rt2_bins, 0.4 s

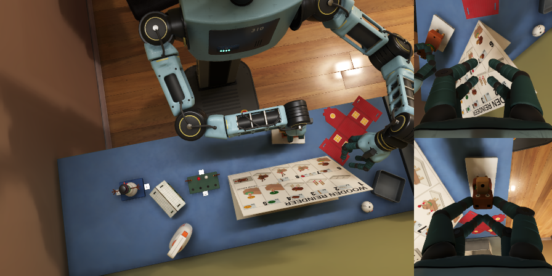R 374 171 857, 3 27 -96, -98 18 2, 27, tips 19 -22 131, 19 22 131, -19 5 130, -19 -6 130. L 515 285 971, 16 -22 -96, 86 51 3, 17, tips 18 17 131, 19 -16 131, -19 -17 131, -19 16 131. Base. Camera 529 -186 1869, -18 4 -98, 19 98 0

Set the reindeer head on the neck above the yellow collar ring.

0 128 128 126 128 128 128 226 128 128 128 128 128 128 128 128 128 128 128 128 128 128 128 128 128 128 217 128 128 128 128 128 128 128 128 128 128 128 128 128 128 128
